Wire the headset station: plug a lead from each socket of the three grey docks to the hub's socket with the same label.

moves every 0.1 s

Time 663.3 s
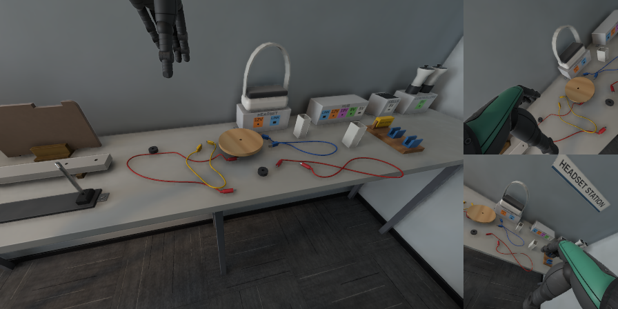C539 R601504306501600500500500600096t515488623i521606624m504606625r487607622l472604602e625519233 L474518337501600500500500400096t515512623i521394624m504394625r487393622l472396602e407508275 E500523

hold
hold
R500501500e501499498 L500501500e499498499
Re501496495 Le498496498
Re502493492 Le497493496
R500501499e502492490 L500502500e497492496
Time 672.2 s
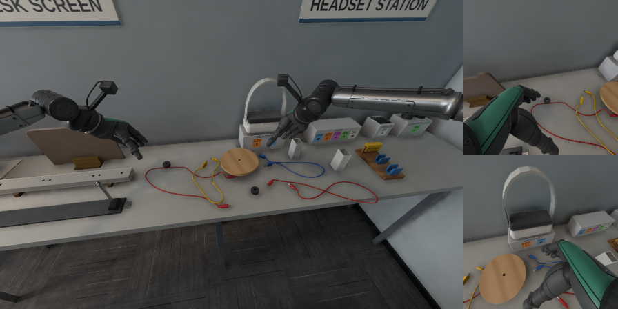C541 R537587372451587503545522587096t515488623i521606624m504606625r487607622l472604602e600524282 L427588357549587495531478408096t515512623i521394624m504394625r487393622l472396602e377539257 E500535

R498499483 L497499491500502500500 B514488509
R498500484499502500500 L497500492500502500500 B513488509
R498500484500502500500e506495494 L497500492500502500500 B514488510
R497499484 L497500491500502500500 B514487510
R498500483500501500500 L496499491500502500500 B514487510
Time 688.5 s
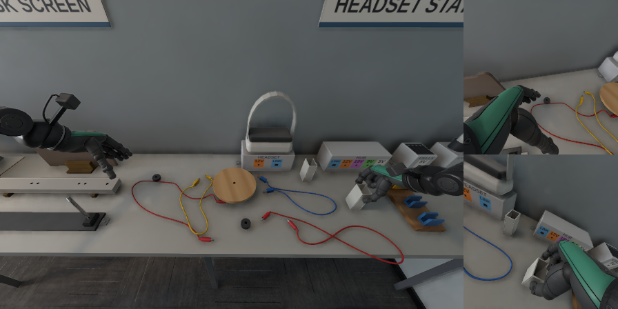C541 R604613334483598502511500599025t515519625i515574626m506544574r490540566l479539560e628540230 L419588339548587489518478404096t515512623i521394624m504394625r487393622l472396602e372538241 E500535

Rt500504500i500495500
Rt500501499i500496499
Rt501505499i501493498m500500498r500500497l500501498
Rt501510498i501489497m500500497l501500497
Ri501490498m500500497r500500497l501500497
Rt501513498i501489498m500500497r500500497l501500497
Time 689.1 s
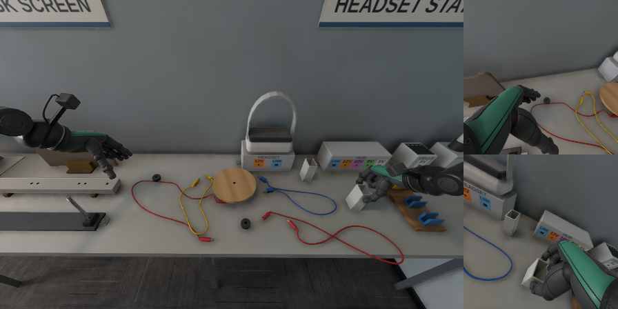C541 R604613334483598502511500599024t515518624i515571625m506544571r490540563l479539557e628540230 L419588339548587489518478404096t515512623i521394624m504394625r487393622l472396602e372538241 E500535

Rm500500497r500500497
Rm500500497r500500497l500500498
Rm500500497r500500497l500500498
R498497498
R494494494t500511498m500500497r500501497l500501498
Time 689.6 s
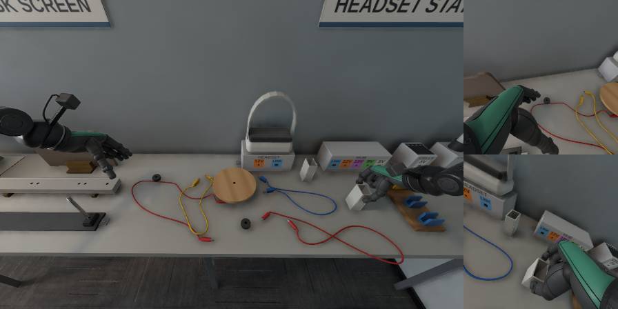C541 R603612333483598502511500599024t515519624i515572625m506544566r490540559l479539554e628540230 L419588339548587489518478404096t515512623i521394624m504394625r487393622l472396602e372538240 E500535

R489493487
R483496480e499506482
R484501481m500501498r500501499l500501499e499507484
R490505489
R496505496
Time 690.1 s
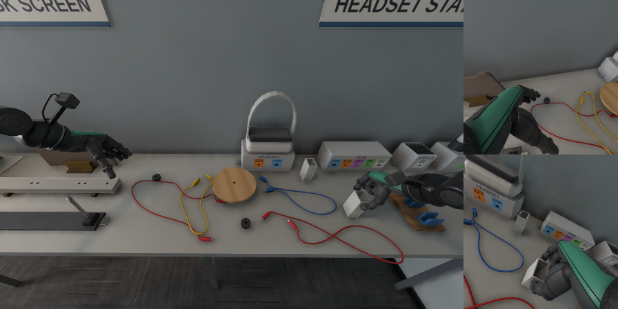C541 R597612326483599502511500599024t515519624i515572625m506545563r490541557l478541552e628542223 L419587339548587489518478404096t515512623i521394624m504394625r487393622l472396602e372538241 E500535

Rr499501499l500501499
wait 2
R500500500t501509499i501491499r500501500
Rt500503500i500497500r501500500
Rt500499500i500501500
Rt500499500r500499500
Rt500498500i500502500
Rt500498500i500502500
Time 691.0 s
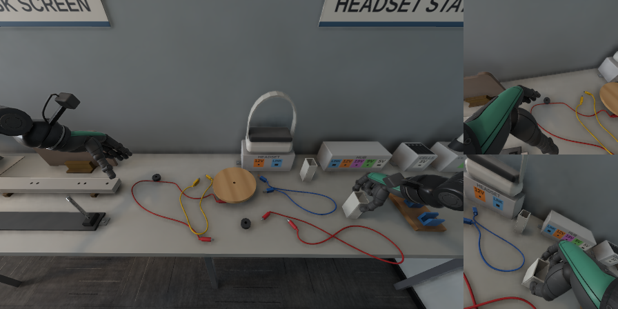C541 R597613326483598502511500599028t515517624i515574626m506545563r490542556l478542551e628541224 L419587339548587489518478404096t515512623i521394624m504394625r487393622l472396602e372538240 E500535

Rt500495500i500507500m500500502r500500502l500499501
Rt500493500i500509500m500499506r500499504l501498503
Rm500500506l501498506
Ri500504500m500500506r500499506l500500504
Rm500500505l500499503
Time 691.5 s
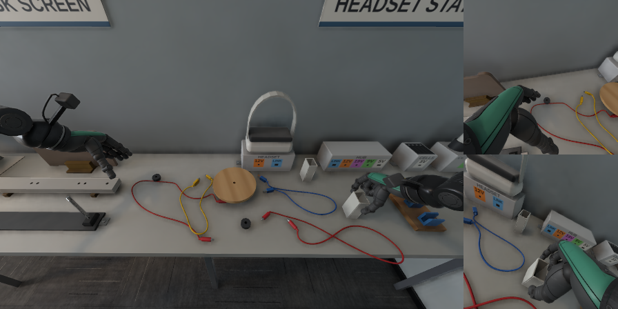C541 R597613326483598502511500599039t515510624i515583626m506544569r490540561l479540556e628541224 L419587339548587489518478404096t515512623i521394624m504394625r487393622l472396602e372538240 E500535

Rm500499504r500500504l500500502
Rm500499503
Rr500500502l500500502
hold
R500498500
R500496500l501500501
R500490500
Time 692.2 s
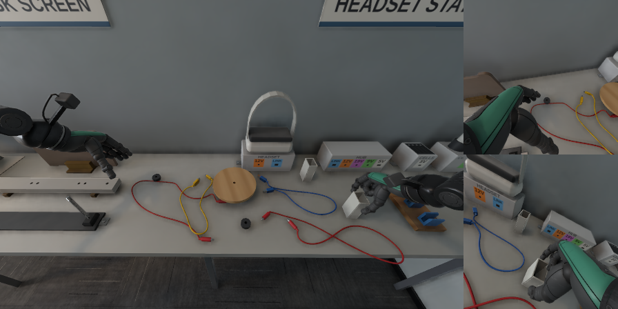C541 R597612326483598502511500599039t515509624i515583626m506543574r490540566l478539559e628541223 L419587339548587489518478404096t515512623i521394624m504394625r487393622l472396602e372538240 E500535

R500484500
R500477500
R500475500
R500479500
R500486500
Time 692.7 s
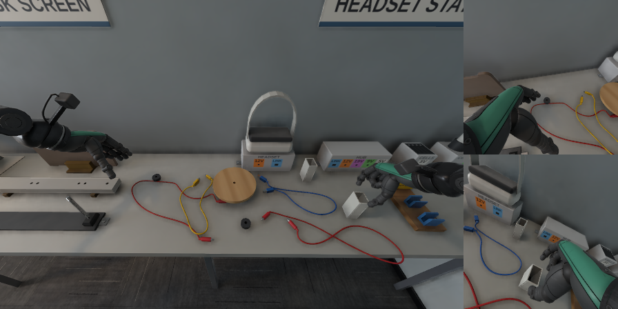C541 R597602326483598502511500599039t515509624i515583626m506543574r490540566l479539559e628542221 L419587339548587489518478404096t515512623i521394624m504394625r487393622l472396602e372538241 E500535

hold
R500498500
hold
hold
R493501503501502502500t500505500i500495500
R483503507502505504500t500511500i500489500
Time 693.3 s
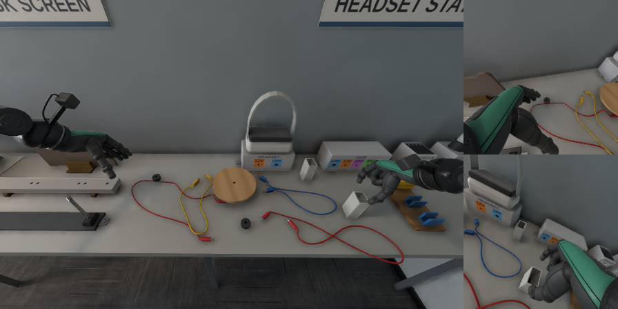C541 R596601327482598502512500599038t515510624i515583626m506543574r490540566l479539559e628541221 L419587339548587489518478404096t515512623i521394624m504394625r487393622l472396602e372538241 E500535

R469506513503509506500t500511500i500488500
R458509517503512509500t500510500i500488500
R452510520504514511500t500510500i500494500
R452510520505515512500t500501500i500498500
R454510519506516512500t501503499i501493499m500500499r500500499l500500499
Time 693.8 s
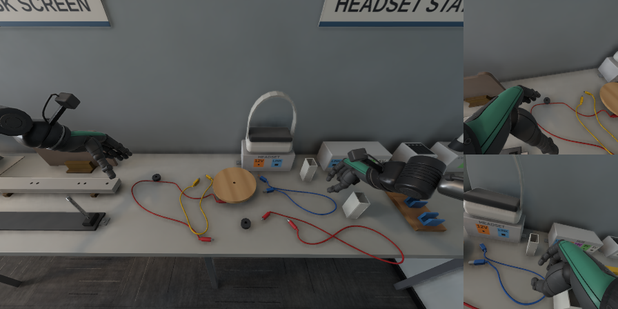C541 R574605337467593515534496594017t515524625i515569626m506543574r490540566l479539559e627538236 L419587339548587489518478404096t515512623i521394624m504394625r487393622l472396602e372538240 E500535

R455510518505516512500t500501500i500497500m500501500r499500500l500499500
R455509518505517512500i500497499
R454509519505517512500t500507499i500495499m500500499r500500499l500500499
R452510519506516512500t500501500i500501500m500500501r500500501l500500501e477507551
R451511520506515511500t500501500e472509552
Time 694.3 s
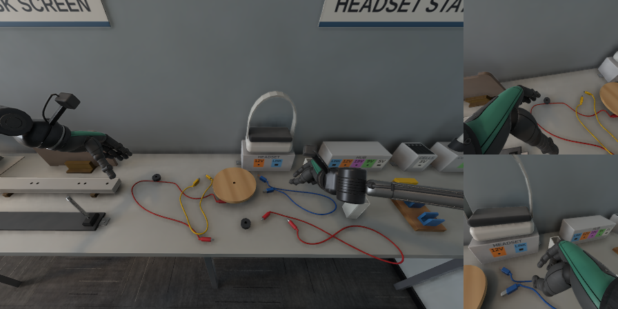C541 R552609346457584532557497582009t515529624i516562625m507544573r490540565l479539559e620539259 L419587339548587489518478404096t515512623i521394624m504394625r487393622l472396602e372538240 E500535

R458516517504513509500r500500501l500500501e472513544
R469521513503510507500e475516533
R484521507
R494518502501502502500
R500511499
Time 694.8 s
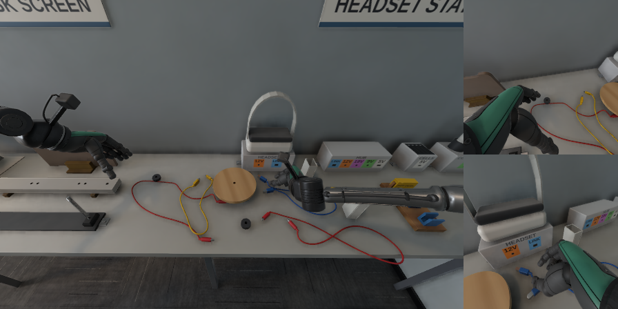C541 R539619352454578543568500574012t515528624i515566625m507544575r490540566l478539560e610546274 L419588339548587489518478404096t515512623i521394624m504394625r487393622l472396602e372538240 E500535

hold
hold
hold
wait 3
R498501503
R495503507
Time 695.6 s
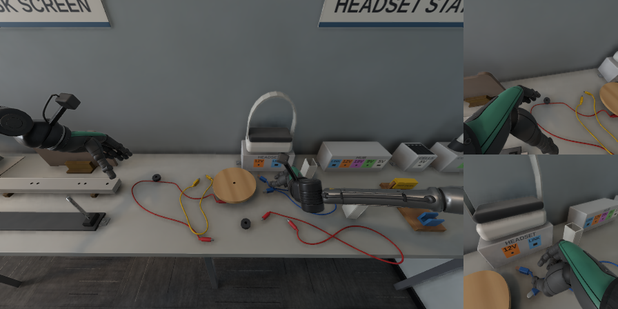C541 R538620353454578543568500574012t515528624i515566625m507544575r490540566l478539560e609547275 L419587339548587489518478404096t515512623i521394624m504394625r487393622l472396602e372538241 E500535

R490506513
R486508517
R486511516
R490513511e487514508
R495514506500501500500e492514503
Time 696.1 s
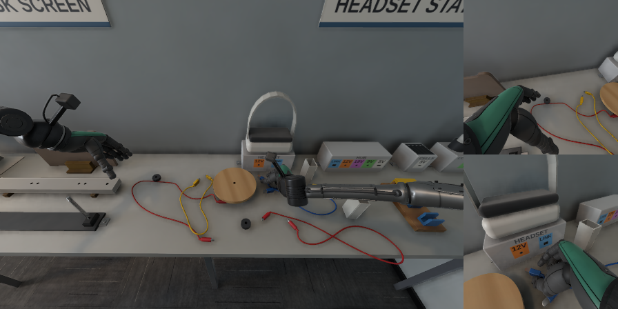C541 R533624359454578543568500574012t515528624i515566625m507544575r490540566l478539560e603551280 L419588339548587489518478404096t515512623i521394624m504394625r487393622l472396602e372538240 E500535

R498513502
R500510500
R500507499
R500508499i499501500
hold
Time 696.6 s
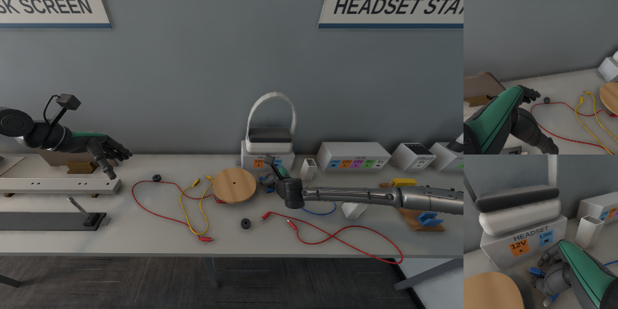C541 R533627361454577544568499573011t517528624i516565625m507544575r490540566l478539560e601554281 L419588339548587489518478404096t515512623i521394624m504394625r487393622l472396602e372538241 E500535

Rt498500500
R500507499t497500500
Ri498502501
R500504498
R500499497t496500500i498503501
R500498496
hold
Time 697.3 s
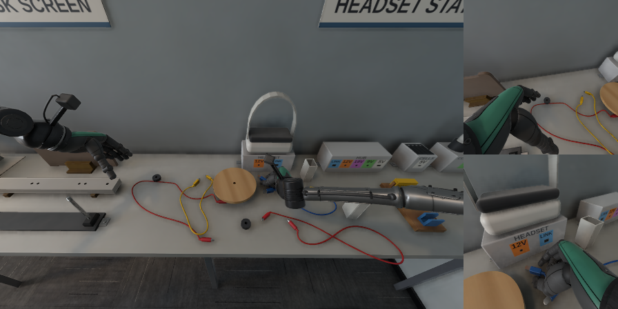C541 R533627359454578543568500573012t514528624i515567626m507544575r490540566l478539560e602553280 L419588339548587489518478404096t515512623i521394624m504394625r487393622l472396602e372538240 E500535

R501501499
Ri500499500
Rt501505500i501493500
R500501500
Rt501505500i501492499
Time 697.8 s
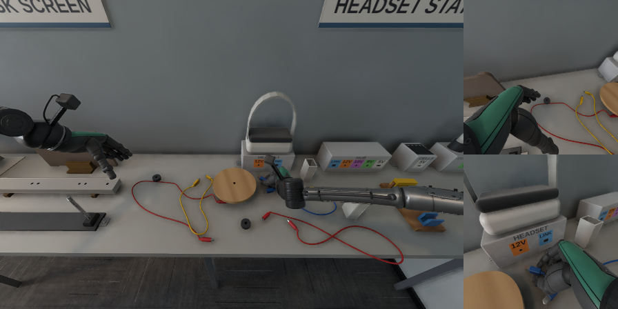C541 R533627359454578543568500573007t515531624i515562626m507544575r490540566l478539560e602554280 L419588339548587489518478404096t515512623i521394624m504394625r487393622l472396602e372538241 E500535

Rt501505500i501495499
Rt500504500
Rt500503499i500496499m500500499
Rt500510496i501489496m500500497r500500497l501500498
Ri502488496
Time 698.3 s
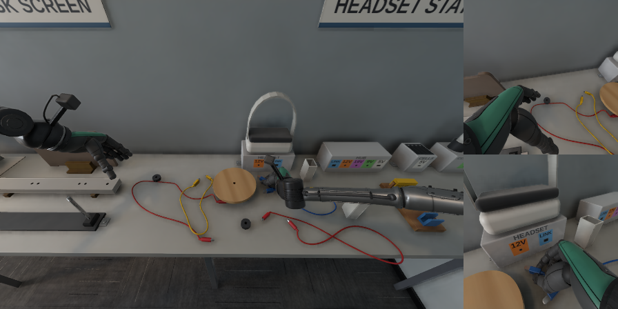C541 R533627359454578543568500573002t516534624i516557625m507544574r490540566l479539560e602554280 L419588339548587489518478404096t515512623i521394624m504394625r487393622l472396602e372538241 E500535

R500498500t500508497i501492497m500500497r500500497l501500497
R500495500i501492498m500500497r500500497l501500497
R500489500m500500497r500500497
R500481500m500500497r500500497l501500498
R500477500t501508498m500500497r500500497l500500498e505488499
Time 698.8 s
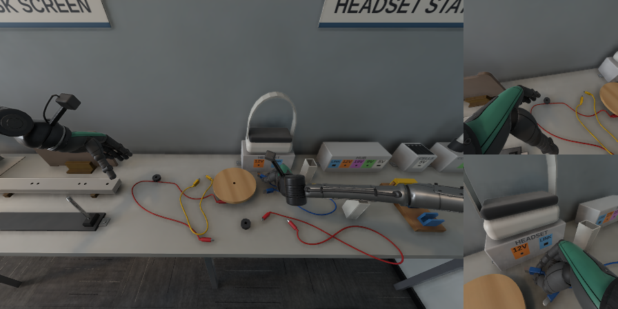C541 R533622359454578543568500573001t515534624i516557625m507544568r490540561l479539555e603552279 L419588339548587489518478404096t515512623i521394624m504394625r487393622l472396602e372538241 E500535

R500478500e504488500
R500486500m500500497r500501497l500500498
R500493500
Rm500500497l500501498
hold
Ri501491497m500501498r500501499l500501499
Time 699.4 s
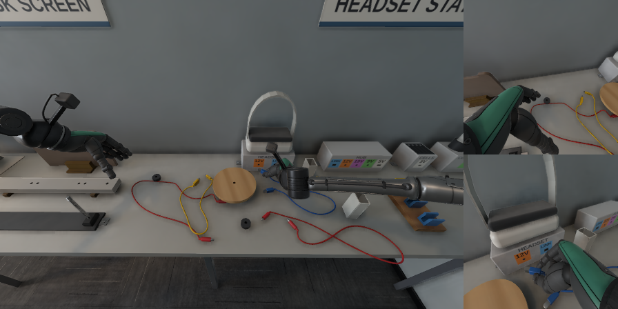C541 R533617359454578543568500573001t515534624i516557625m507545564r490541557l478540552e604548279 L419587339548587489518478404096t515512623i521394624m504394625r487393622l472396602e372538240 E500535

hold
hold
R501500500499501501500r499501499l500501499
R502499500497503503500
R503498499493506507500
R505497499490508510500
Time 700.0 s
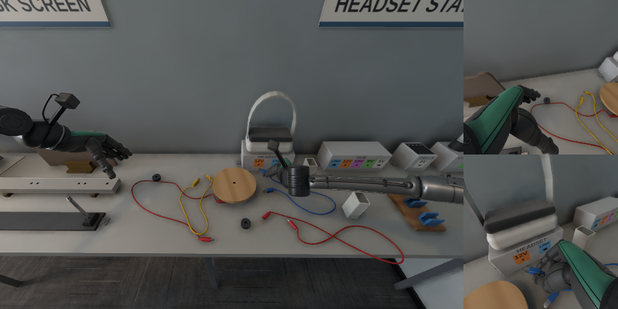C541 R533616359452577541571507570002t515534624i516557625m507545563r490542556l478541551e605548279 L419587339548587489518478404096t515512623i521394624m504394625r487393622l472396602e372538240 E500535

R506497499489510511500
R506496499489510512500
R506497498488510512500
R506497498488510513500
R505498498489511514500
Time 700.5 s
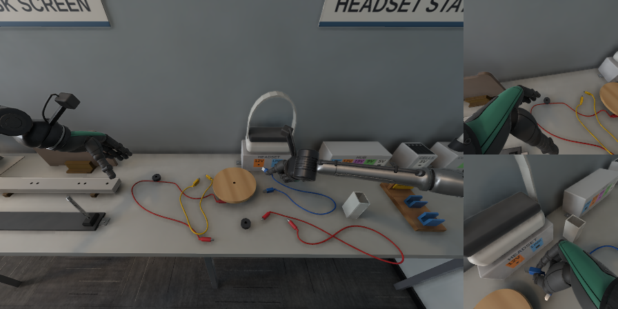C541 R536615358443574535577535553002t515534624i516557625m507545563r490542556l478541551e607547277 L419587339548587489518478404096t515512623i521394624m504394625r487393622l472396602e372538240 E500535

R505498498490511514500e504497496
R506498498490510514500e505496495
R506497499491510514500
R506498498491510515500
R505498498491510515500
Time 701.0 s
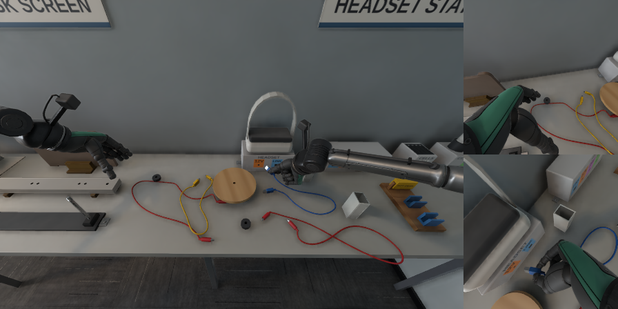C541 R538614357433565535574558534002t515534624i516557625m507545563r490542556l478541551e609546274 L419588339548587489518478404096t515512623i521394624m504394625r487393622l472396602e372538241 E500535

R505498498492510515500
R505499498493510516500
R505499498493510516500
R505499498494510517500
R505498498494510517500
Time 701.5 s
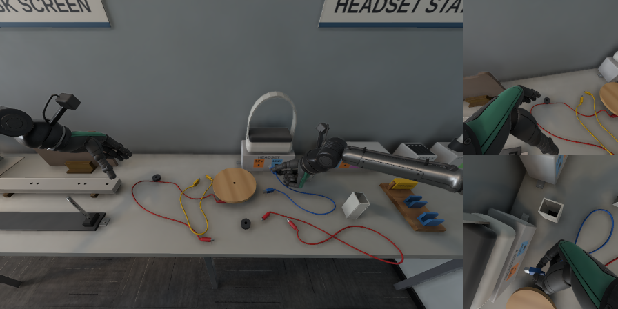C541 R540613356423548541557582511002t515534624i516557625m507545563r490542556l478541551e613548270 L419588339548587489518478404096t515512623i521394624m504394625r487393622l472396602e372538241 E500535

R506499497495510517500
R506499497495509516500
R505499497496509517500
R505499497497510517500e507500489
R505499497497510517500
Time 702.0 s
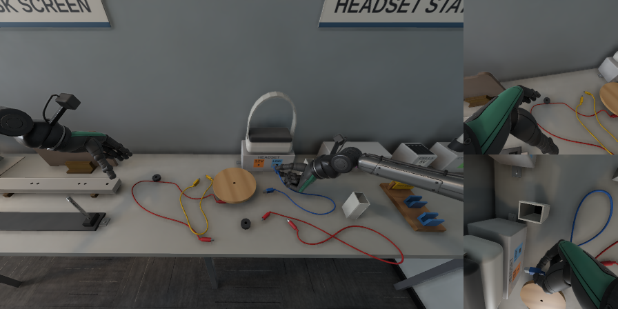C541 R542612355419528552531595497002t515534624i516557625m507545563r490542556l478541551e617549264 L419588339548587489518478404096t515512623i521394624m504394625r487393622l472396602e372538241 E500535

R505499496498509517500t502508498r500501500
R505500497498509517500t501509498
R504505499499508514500
R503511501499506510500
R502518503500503506500
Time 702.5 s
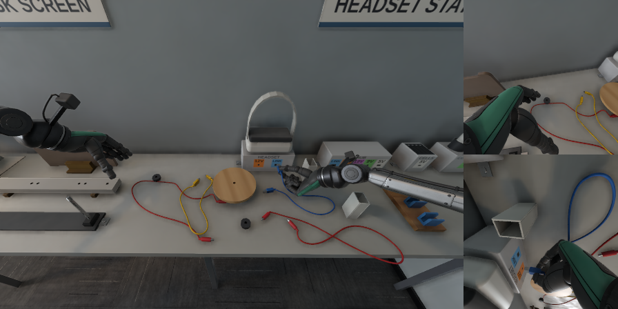C541 R545613355422509562505599491002t515534624i516557625m507545563r490543556l478541551e618552259 L419587339548587489518478404096t515512623i521394624m504394625r487393622l472396602e372538241 E500535

R501521504
R501518504t500508498
R500512503i501492498l500500501
R500506501i501493498m500499501r500500501
Rt501507498l501500501
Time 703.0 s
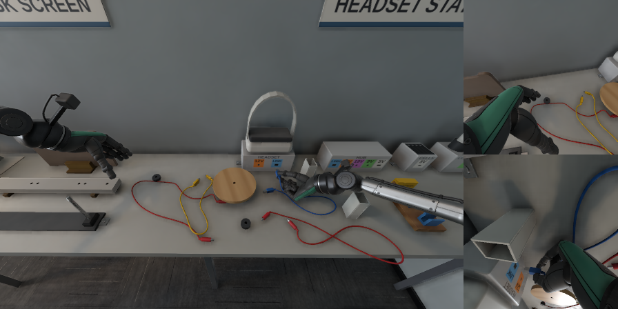C541 R545620357423507563502600491002t515535624i516557626m507545563r490543556l478541551e616556261 L419587339548587489518478404096t515512623i521394624m504394625r487393622l472396602e372538240 E500535

R500500500t501505499i501494498r500500501l501500501
Rm500500502r500500502l501499501
Rt501504499i501495498m500500503r500499502l501499502
Rr500499502
Rt501506499l500500502
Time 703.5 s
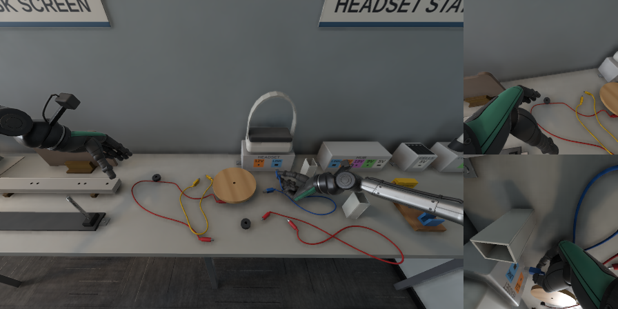C541 R545621357423508563503600491002t515534625i516557625m507544566r490542559l479540553e616556261 L419587339548587489518478404096t515512623i521394624m504394625r487393622l472396602e372538240 E500535

Ri501494499m499500501r500500501
Rt501507498i501493498
Ri501493498
hold
R500500501500501501500
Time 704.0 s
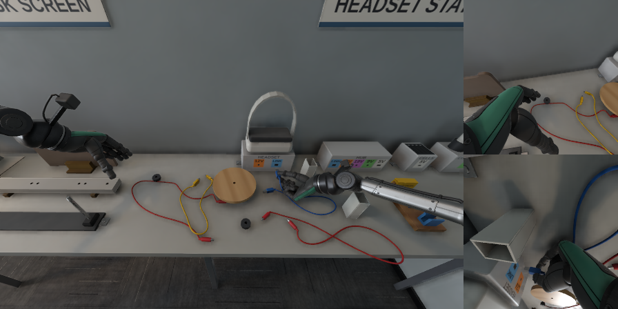C541 R545620357423508563503600491002t515534625i516557626m506544567r490542560l478541555e616556261 L419587339548587489518478404096t515512623i521394624m504394625r487393622l472396602e372538241 E500535

R500500503501501502500
R501501505502501503500
R502501508502501505500
R502501509502501505500
R502501507502501504500
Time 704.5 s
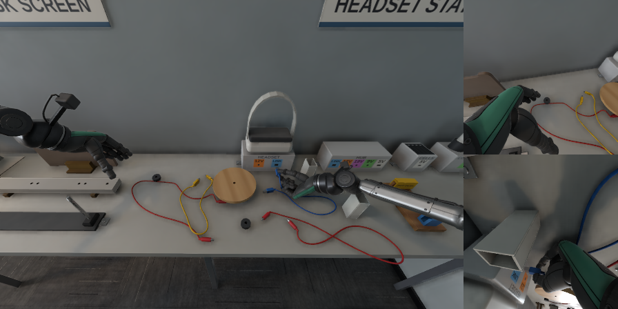C541 R545621359423502564497600493002t515534625i516557626m506544567r490542560l478541555e615560261 L419587339548587489518478404096t515512623i521394624m504394625r487393622l472396602e372538241 E500535

R501501504502501502500
hold
hold
hold
hold
Ri501493498
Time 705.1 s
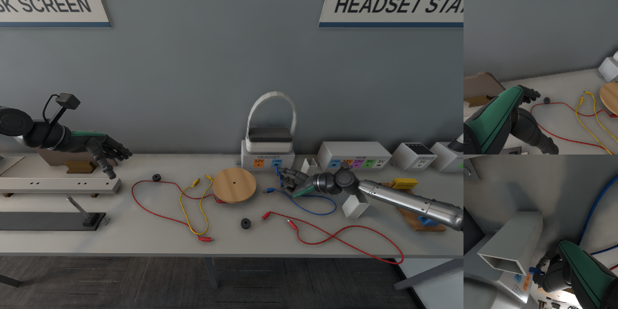C541 R546621361424499565495600495002t515534625i516557626m506544567r490542560l478541555e615561261 L419587339548587489518478404096t515512623i521394624m504394625r487393622l472396602e372538241 E500535

Rt501508498i501492498r500500499l501500499
Rm500500499
hold
Rt501506499i501494498
Rt500505499m500500501r500500501l500500501
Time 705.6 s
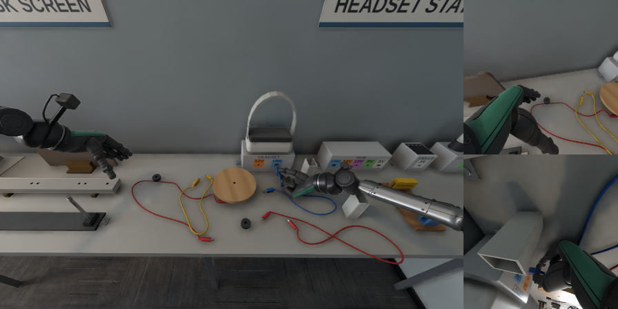C541 R546621361424499565495600495002t515534625i516557626m506544567r490542559l479540554e615561261 L419587339548587489518478404096t515512623i521394624m504394625r487393622l472396602e372538241 E500535

Rt500504499i500496499m500499502
R500501501499499499500m500499503r500499502l500499502
R500501502498498498500r500499503l500499502
R500501502m500500503
Ri501496499r500500502l501500502
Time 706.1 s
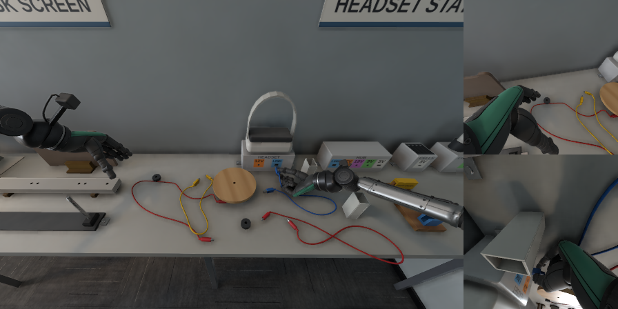C541 R546621362423502564497600493002t515534625i516557626m506543571r490541563l478539556e614560262 L419588339548587489518478404096t515512623i521394624m504394625r487393622l472396602e372538240 E500535

hold
Rt501503499m500500501r500500501
Rm500500501l500500501
Rt500503499r500500501
hold
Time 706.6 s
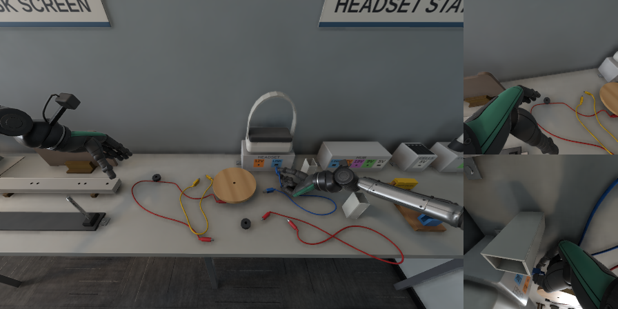C541 R546621362423502564497600493002t515534625i516557626m506543572r490541564l479539558e614560262 L419587339548587489518478404096t515512623i521394624m504394625r487393622l472396602e372538241 E500535

hold
R500499502499500499500m500500501
R500498503498500498500
R500498505
R500499504
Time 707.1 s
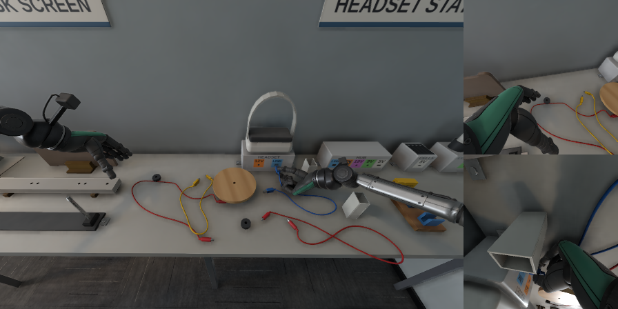C541 R546621363423505564499600491002t514533625i516557626m506543573r490541564l479539558e614559263 L419587339548587489518478404096t515512623i521394624m504394625r487393622l472396602e372538240 E500535

R500499503
R500500502
hold
hold
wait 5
R500499501
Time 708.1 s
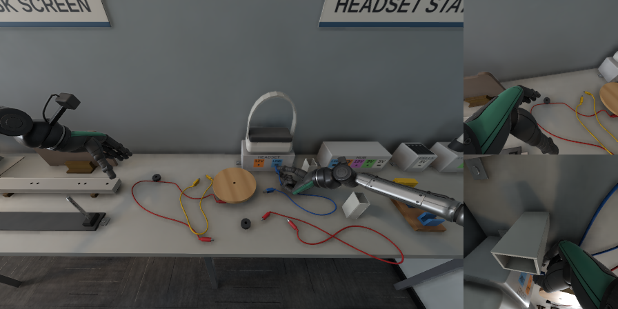C541 R546621364423505564499600491002t514534625i516557626m506543573r490541564l479539558e613560264 L419587339548587489518478404096t515512623i521394624m504394625r487393622l472396602e372538241 E500535

hold
hold
hold
R499499501
R499498502
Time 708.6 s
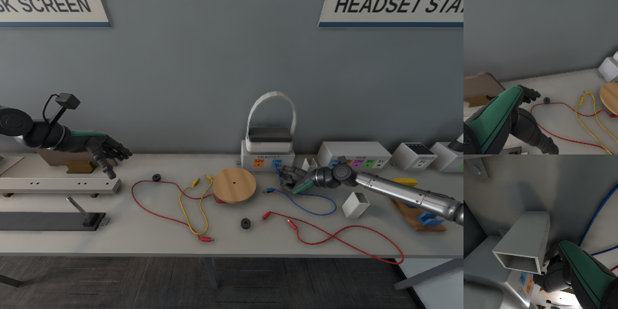C541 R546621364423505564499600491002t514534625i516557626m506543573r490541564l479539558e613560264 L419587339548587489518478404096t515512623i521394624m504394625r487393622l472396602e372538241 E500535

R499497504
R499497506t501505499i501495498
R499496508t501511497i501489496m500500499
R498495509t502518494i503481493m500500497r500500497l500500498
R498495511t504526490i505473488
